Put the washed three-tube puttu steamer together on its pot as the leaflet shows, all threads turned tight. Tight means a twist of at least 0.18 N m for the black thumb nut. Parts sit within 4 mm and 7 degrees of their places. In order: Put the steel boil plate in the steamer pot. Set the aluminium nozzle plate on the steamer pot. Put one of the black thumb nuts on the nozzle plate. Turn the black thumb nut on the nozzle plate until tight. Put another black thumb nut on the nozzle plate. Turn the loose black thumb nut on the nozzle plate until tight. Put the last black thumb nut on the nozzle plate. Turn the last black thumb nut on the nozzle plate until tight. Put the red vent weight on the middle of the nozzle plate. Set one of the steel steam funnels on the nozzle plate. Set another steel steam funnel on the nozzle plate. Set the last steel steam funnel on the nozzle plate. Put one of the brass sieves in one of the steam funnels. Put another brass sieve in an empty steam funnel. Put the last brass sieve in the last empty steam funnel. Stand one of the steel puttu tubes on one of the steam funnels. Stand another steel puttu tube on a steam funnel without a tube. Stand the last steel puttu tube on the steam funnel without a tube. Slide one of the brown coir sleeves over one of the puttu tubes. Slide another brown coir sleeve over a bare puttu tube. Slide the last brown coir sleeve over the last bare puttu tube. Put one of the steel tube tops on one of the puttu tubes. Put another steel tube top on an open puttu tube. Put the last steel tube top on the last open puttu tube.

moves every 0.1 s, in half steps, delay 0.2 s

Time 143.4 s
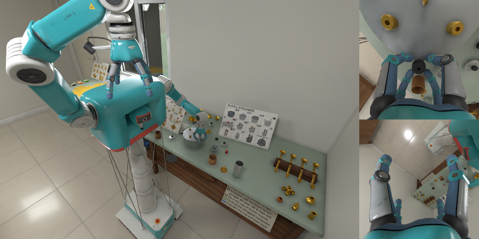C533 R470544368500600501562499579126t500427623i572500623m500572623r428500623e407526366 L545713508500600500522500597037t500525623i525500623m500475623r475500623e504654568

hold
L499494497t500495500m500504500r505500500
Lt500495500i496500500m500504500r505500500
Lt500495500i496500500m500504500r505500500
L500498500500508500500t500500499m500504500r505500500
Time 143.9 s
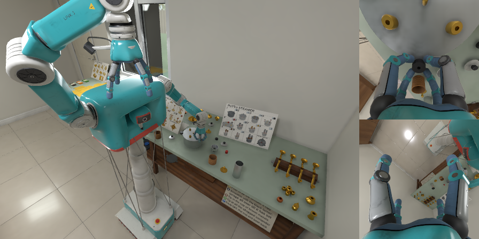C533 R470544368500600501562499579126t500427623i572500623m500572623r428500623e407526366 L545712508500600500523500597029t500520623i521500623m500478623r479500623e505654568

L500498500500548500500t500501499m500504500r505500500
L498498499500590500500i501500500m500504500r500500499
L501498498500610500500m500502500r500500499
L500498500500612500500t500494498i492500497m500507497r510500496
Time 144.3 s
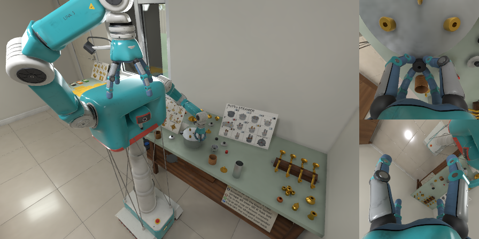C533 R470544368500600501562499579126t500427623i572500623m500572623r428500623e407526366 L545712508500600500538500593024t500520623i519500623m500482623r483500624e507652569

L500498500500612500500t500489496i483500493m500513493r516500493
L500496500500612500500t500487494i480500490m500518490r520500490
L502496501500614500500t500487494i479500489m500519489r519500489
L502496501501614498500t500486493i477500488m500520488r521500488
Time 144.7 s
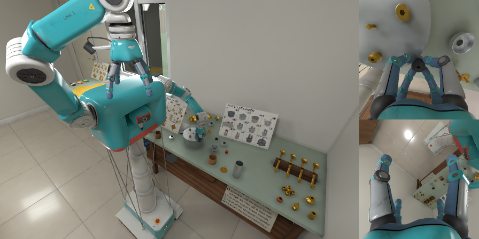C533 R470544368500600501562499579126t500427623i572500623m500572623r428500623e407526366 L545712508500600500594500534021t500519623i520500623m500484623r485500623e516642572

L502496501501612498500i476500487m500521488
L503496499500612500500
L503496499500614500500
L502496496500614500500
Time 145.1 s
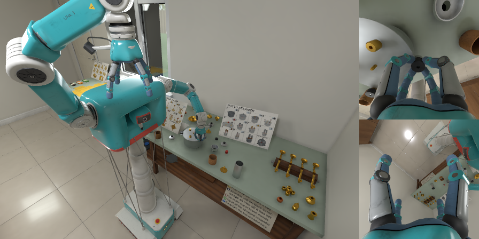C533 R470544368500600501562499579126t500427623i572500623m500572623r428500623e407526366 L544713508500600501587500451020t500518622i520500623m500485622r486500622e524633572

L502496496500614500500
L503496495498614499500
L502496496498614499500
L501496494500612500500
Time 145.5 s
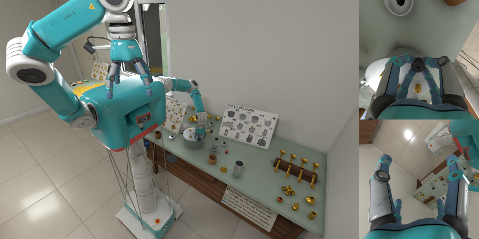C533 R470544368500600501562499579126t500427623i572500623m500572623r428500623e407526366 L545713508500600501519501402020t500518622i520500623m500484622r486500622e530626571

L500496496500612500500
L500496496499614502500
L500496496500614500500
L500496496500614500500i476499487m501520488r521499487
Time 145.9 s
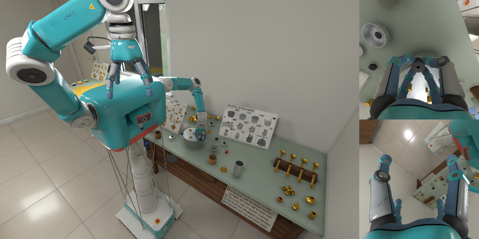C533 R470544368500600501562499579126t500427623i572500623m500572623r428500623e407526366 L545713508500600500439500421020t500518622i519500623m500485622r486500623e534621569

L498496495500614500500
L497496496500614500500
L498496499500614500500
L498496499500608500500i476499487m501520488r521499487
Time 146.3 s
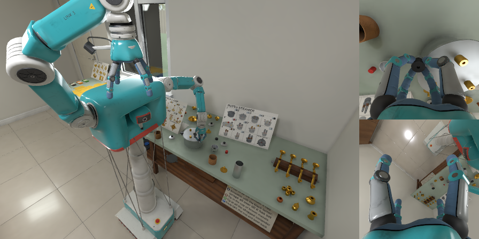C533 R470544368500600501562499579126t500427623i572500623m500572623r428500623e407526366 L545713508500600500400500495020t500518622i519500623m500485622r486500623e537617567

L497496501500582500500i476499487m501520488r521499487
L497496501500552500500i476499487m501520488r521499487
L496496503500526500500i476499487m502520488r521499487
Li476499487m502520488r521499487
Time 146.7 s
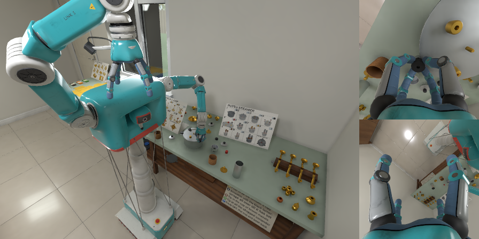C533 R470544367500600501562499579126t500427623i572500623m500572623r428500623e407526366 L545713508500600500424500565020t500518622i519500623m500484622r486500623e539615565

Li476498487m502520488r521498487
Li476498487m502520489r521498488
Lt500489495i482499491m501516492r516499491
L496496503t500496499i493500498m501506498r506500498
L495496502t500501500i501500500m500499500r499500500
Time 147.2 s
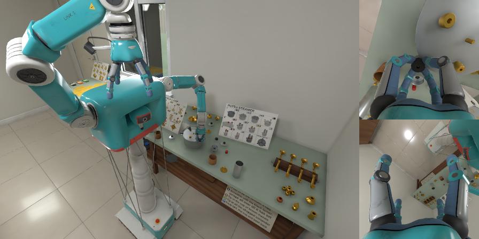C533 R470544367500600501562499579126t500427623i572500623m500572623r428500623e407526366 L545713508499600500433500574020t500518622i520500623m500484623r486500623e539614565

Lt500502500i502500500m500498500r498500500
L495498502500492500500t500503499i503500499m500497499r497500499
L495498502500452500500t500504499i504500499m500497499r497500499
L497498501500410500500t500504500i504500500m500494499r492500500
L500498500500390500500t500503501m500493500
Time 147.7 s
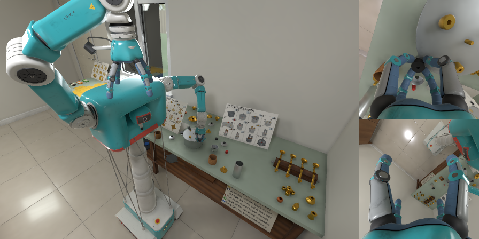C533 R470544367500600501562499579126t500427623i572500623m500572623r428500623e407526366 L544713508500600500431500572026t500520623i522500623m500481623r483500623e539614565

L500498500500388500500t500502501m500496501
L500498500500388500500
L499498502500386500500
L499498502498386499500
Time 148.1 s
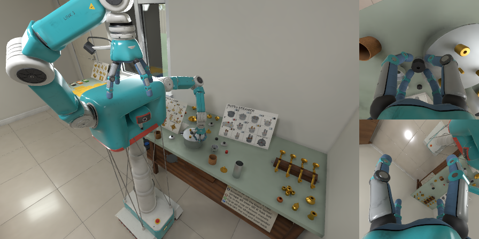C533 R470544368500600501562499579126t500427623i572500623m500572623r428500623e407526366 L544713507500600500400500505036t500524623i525500623m500475623r476500623e537618567

L499498502498388499500
L500496500500388500500
L500498500500386500500
L499498502500386500500
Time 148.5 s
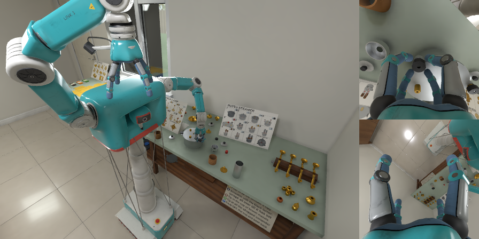C533 R470544368500600501562499579126t500427623i572500623m500572623r428500623e407526366 L544713508500600500431500428037t500525623i525500623m500475623r475500623e533621569

L499498502500386500500
L497498501498386499500e484520505
L497498501498386499500
L500498500500388500500
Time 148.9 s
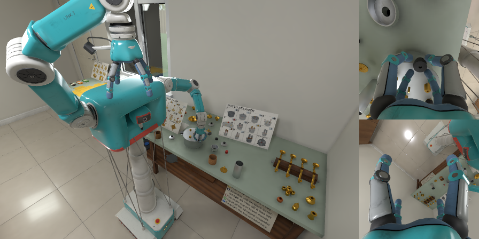C533 R470544368500600501562499579126t500427623i572500623m500572623r428500623e407526366 L544712508500600500510500400037t500525623i525500623m500475623r475500623e529627571

L500498500500388500500
L499498502500388500500
L499498502500386500500
L499498502500386500500
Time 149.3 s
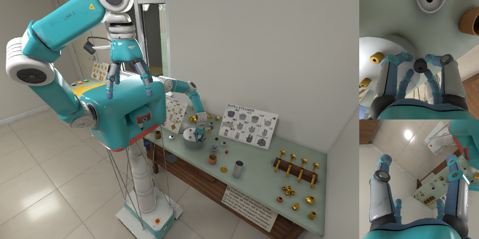C533 R470544367500600501562499579126t500427623i572500623m500572623r428500623e407526366 L544713508500600500582500442037t500525623i525500623m500475623r475500623e525632572

L500498500498388499500
L500498500500388500500
L499498502500386500500
L499498502501386498500
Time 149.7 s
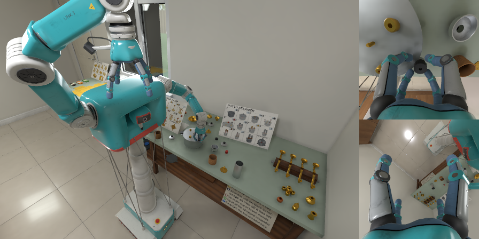C533 R470544368500600501562499579126t500427623i572500623m500572623r428500623e407526366 L544712508500600500597500525037t500525623i525500623m500475623r475500623e517641573

L497498501500392500500
L497498501500418500500
L500498500500448500500
L500498500500474500500
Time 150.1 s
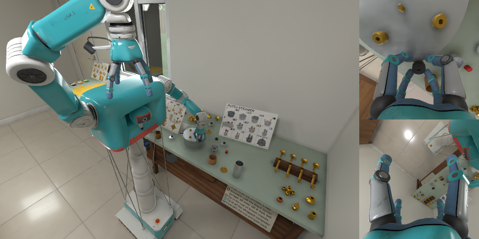C533 R470544368500600501562499579126t500427623i572500623m500572623r428500623e407526366 L544712508500600500546500589037t500525623i525500623m500475623r475500623e507651570

hold
hold
hold
L500498496t500495500i495500500m500506500r505500500
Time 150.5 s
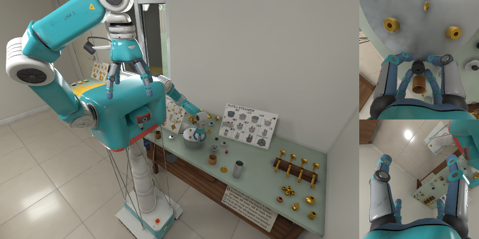C533 R470544368500600501562499579126t500427623i572500623m500572623r428500623e407526366 L544712508500600500522500597037t500525623i525500623m500475623r475500623e505654568

L501496494
L501496494t500495500i495500500m500506500r505500500
Lt500495500i495500500m500506500r505500500
Lt500495500i495500500m500506500r505500500
L500498500500508500500t500500499i495500500m500502499r505500500
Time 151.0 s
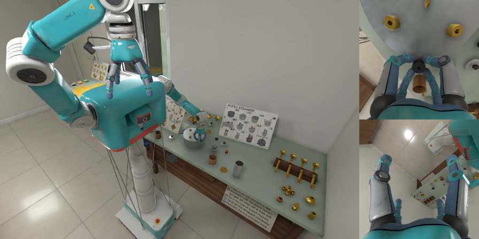C533 R470544368500600501562499579126t500427623i572500623m500572623r428500623e407526366 L544712507500600500523500597027t500520623i521500623m500479624r479500623e505654568

L501498498500548500500t500496498i495500498m500507497r505500498
L501498498500590500500t500490495i486500493m500515492r513500493
L500498500500610500500t500484493i480500489m500521489r519500489
L500496500500612500500t500487494i483500490m500517491r515500492
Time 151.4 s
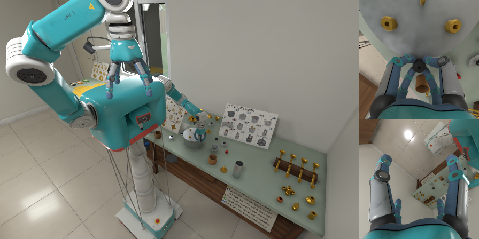C533 R469544368500600501562499579126t500427623i572500623m500572623r428500623e407526366 L544712506500600500538500593024t500519623i519500624m500482624r482500624e507653568

L500496500500614500500t500487493i481500489m500518490r516500491
L500496500500614500500t500486492i480500488m500520489r518500490
L503496499500614500500t500485492i479500488m500521488r519500489
L503496499500612500500i478500488
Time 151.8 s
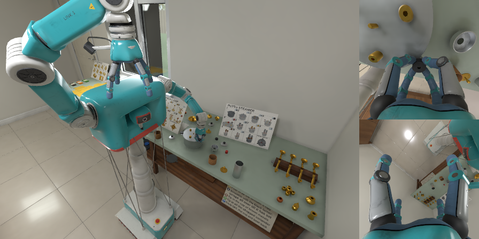C533 R470544368500600501562499579126t500427623i572500623m500572623r428500623e407526366 L544713506500600501594500533020t500517623i518500623m500484623r484500622e517642571

L501494498498612499500
L501494498500614500500
L501496498500614500500
L501496498500614500500
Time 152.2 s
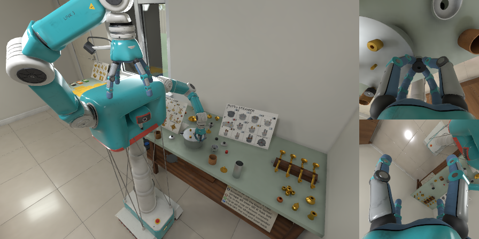C533 R470544368500600501562499579126t500427623i572500623m500572623r428500623e407526366 L544713507500600500587500451020t500517622i517500623m500484623r484500622e524633572

L499494497500614500500
L500496496500614500500
L500496496500614500500
L499494497500614500500
